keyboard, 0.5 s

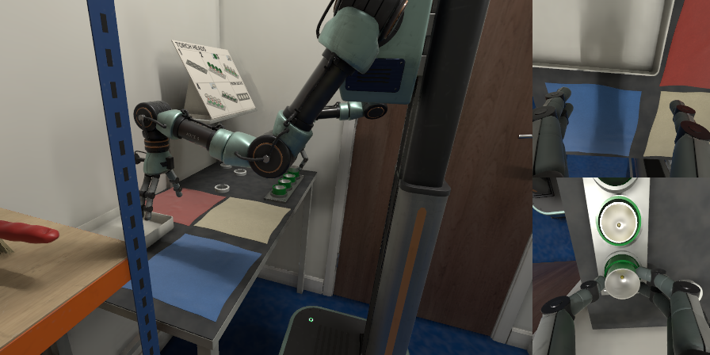R 141 404 1266, 0 100 0, -94 0 35, 38, tips 0 -28 146, 12 27 147, -12 28 147. L -273 341 716, 0 100 0, 32 0 95, 126, tips 0 75 145, 12 -74 147, -12 -74 147. Base. Camera 1216, 1 34 94, 100 -3 0

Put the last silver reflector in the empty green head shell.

R> f1 z5 thumb 0 -9 2 index 0 8 1 middle 0 8 1
